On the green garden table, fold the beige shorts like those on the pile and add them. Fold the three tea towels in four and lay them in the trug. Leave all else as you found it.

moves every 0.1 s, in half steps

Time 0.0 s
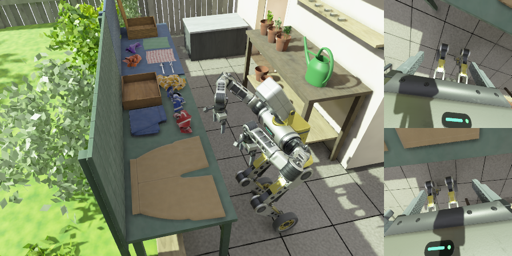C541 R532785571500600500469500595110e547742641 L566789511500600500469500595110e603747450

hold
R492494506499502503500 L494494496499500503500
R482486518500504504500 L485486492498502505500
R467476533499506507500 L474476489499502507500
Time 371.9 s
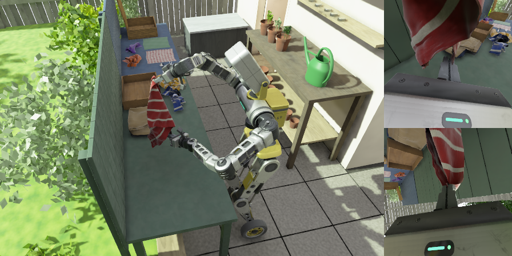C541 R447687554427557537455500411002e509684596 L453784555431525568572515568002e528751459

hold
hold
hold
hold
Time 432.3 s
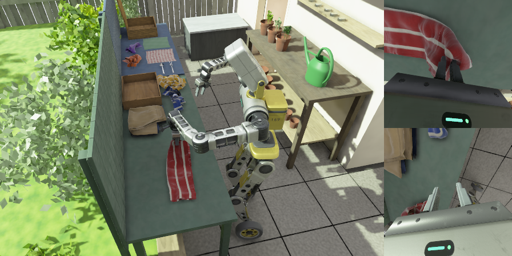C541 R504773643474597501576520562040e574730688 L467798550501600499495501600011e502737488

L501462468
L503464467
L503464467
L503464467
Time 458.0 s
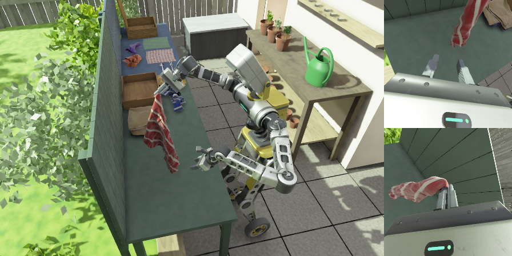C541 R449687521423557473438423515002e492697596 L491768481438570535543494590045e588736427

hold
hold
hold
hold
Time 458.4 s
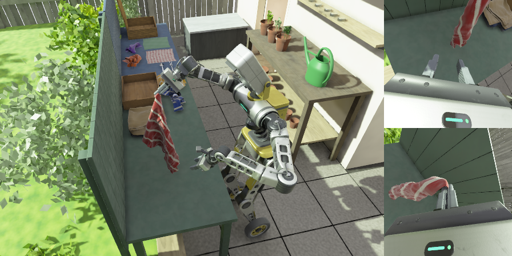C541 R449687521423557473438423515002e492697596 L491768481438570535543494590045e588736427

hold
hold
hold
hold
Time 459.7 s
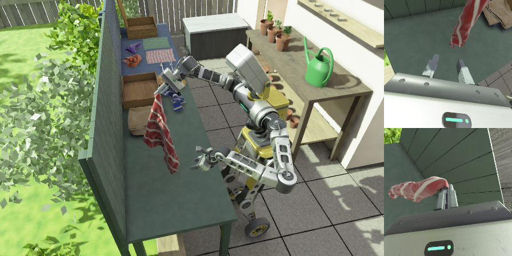C541 R449687521423557473438423515002e492697596 L491768481438570535543494590045e588736427

hold
hold
hold
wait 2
R501498502e505496502 L500498500e500496500
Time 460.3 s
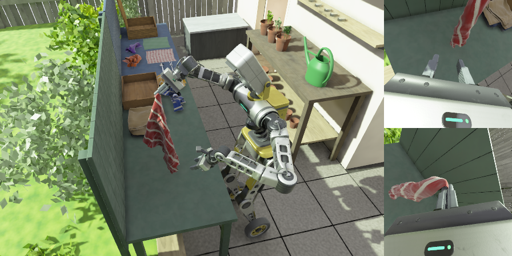C541 R449687521423557473438423515002e492697596 L491768481438570535543494590045e588736427

R501488502e505486502 L500490500e500486500
R500472500e502472499 L500472500e500472500
R500458500e501458497 L500458500e500460500
R500456500e501456497 L500456500e500458500
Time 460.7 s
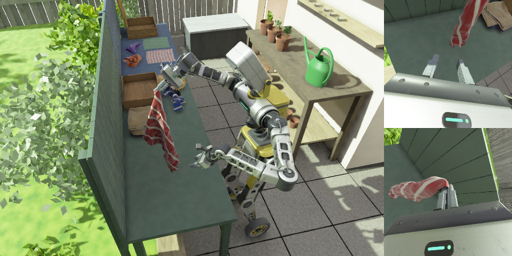C541 R449682521423557473438423515002e493691596 L491763481438570535543493590045e588731427

R500460500e500460500 L500460500e500460500
R500474500e498470501 L500474500e500468500
L500490500
hold
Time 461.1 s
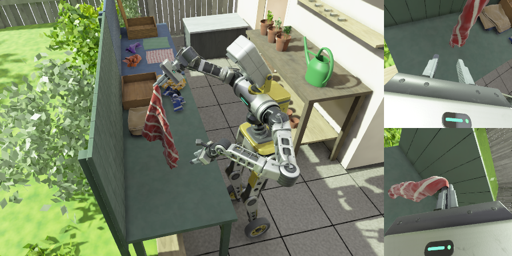C541 R449676521423557473438423515002e493685596 L491757481438570535543494590045e588724427

hold
hold
hold
R500498500
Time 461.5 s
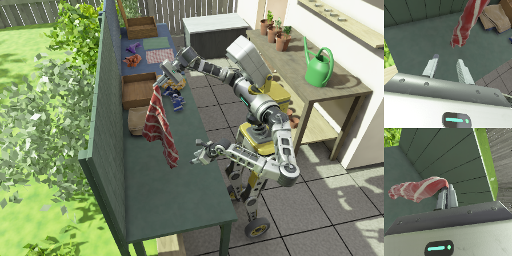C541 R449676521423557473438423515002e493685596 L491757481438570534543494590045e588725427

R503500501499502498500
R508502503499506494500
R513506504498510487500
R520508508496514479500
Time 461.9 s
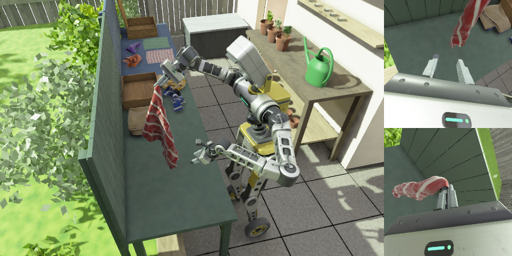C541 R450677522425561475435427518002e494685595 L491757481438570534543494590045e588725427

R523512510494516476500
R525512510493516474500
R523512510493518474500e510484493
R524512508493518474500e513476498
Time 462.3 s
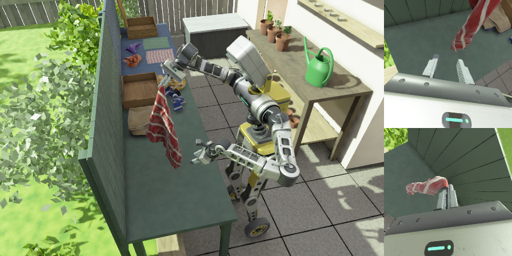C541 R455679524435573481425441530002e495682592 L491757481438570535543494590045e588725427

R524510508493518474500e513478498
R522510509493518474500e514480497
R521510510494518476500e513482500
R520508508492522480500e511484503
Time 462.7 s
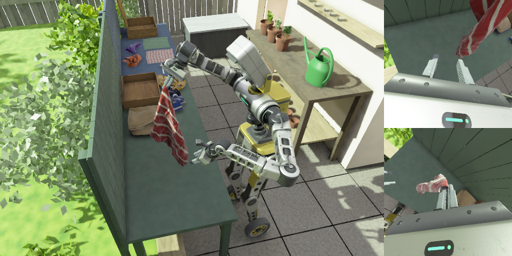C541 R460682526447584486420457543002e498678592 L491757481438571535543493590045e588725427

R520508508490526485500e510484506
R520508508489528488500e509484509
R518508509489528488500e509486509
R517508507489526488500e509484509
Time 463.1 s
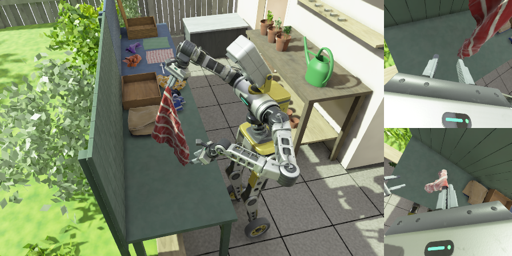C541 R464683528453588489427469561002e500675593 L491757481438570535543494590045e588724427

R517508507489526488500e512484510
R517508507489528488500e512484510
R517508507490528489500e511486508 L500500500
R517506507490528489500e512484510
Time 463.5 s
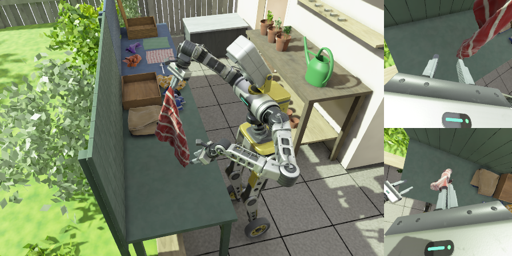C541 R468685529459591491439480577002e502671595 L491757481438570535543494590045e588725427

R517506507489528488500e512484510
R516506505489528488500e509486509
R514508506489528488500e504494507
R513506504489528488500
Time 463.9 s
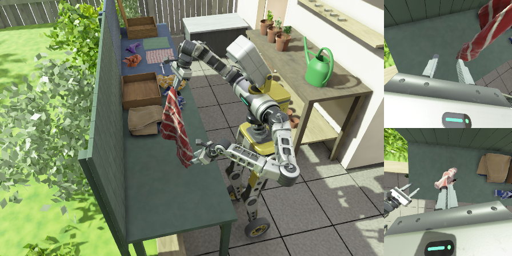C541 R471687530466594492456492589002e504669597 L491757481438570535543494590045e588724427

R513506504489526488500
R513504503490526489500e505492506
R513504503490528489500e511486508
R513502503490528489500e508490507
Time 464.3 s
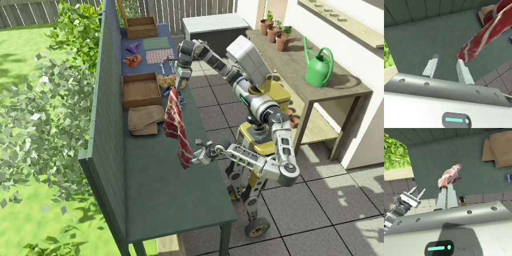C541 R474688531472596491474502597002e505668599 L491757481438570535543494590045e588724427

R511502503491528491500
R508502503492530493500
R508502503492530493500
R508502503492530493500
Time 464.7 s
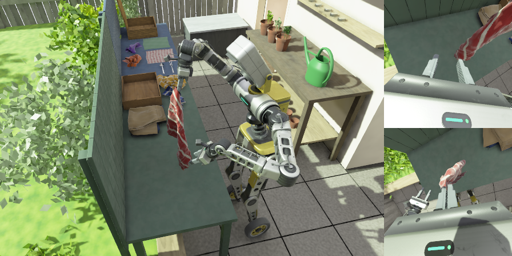C541 R476688532476597490496509600002e506667600 L491757481438570535543494590045e588724427

R508502503493532495500
R507502501493532495500
R507502501493530495500
R507502501493530495500
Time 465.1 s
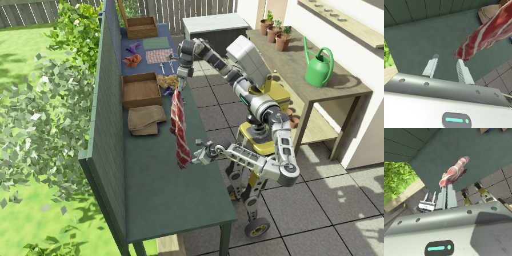C541 R478689532478597491520514597002e506667600 L491757481438570535543494590045e588724427

R507500501491530496500
R505500502491530496500e508492507
R505500502493530495500
R504500500493530495500
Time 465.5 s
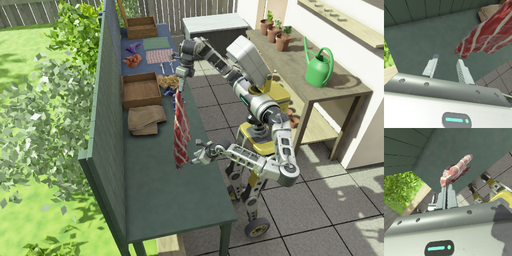C541 R479689532479597490542518589002e507666602 L491757481438570535543494590045e588725427

R504502500493530495500
R503502501493530495500
R500500500493530495500
R500498500493530495500
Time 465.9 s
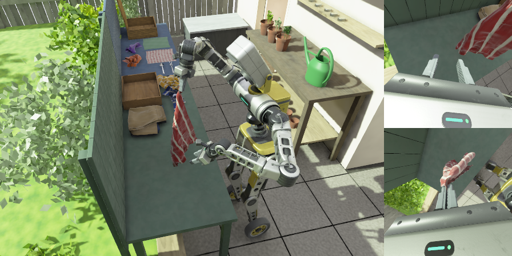C541 R480689532480597489561521576002e507665602 L491757481438570534543494590045e588725427

R502500499494532496500
R500500500494532496500
R500500500494530496500
R500500500494530496500e508492503
